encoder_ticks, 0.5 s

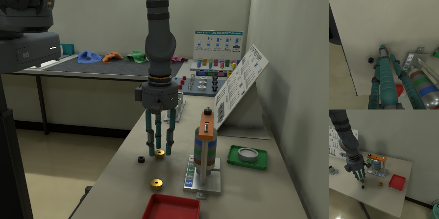R joints 20 -34 60 116 -5 5 -123, 516 19 28, 0 0 -100, 66 75 0, 40. Torso joints 864. Base. Camera 658 -694 429, -17 92 -36, 98 18 1
2278,1663,2733,3365,1994,2102,651,40,864,0,0,2048

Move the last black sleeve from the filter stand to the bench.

2271,1678,2543,3406,1981,2279,589,40,864,0,0,2048
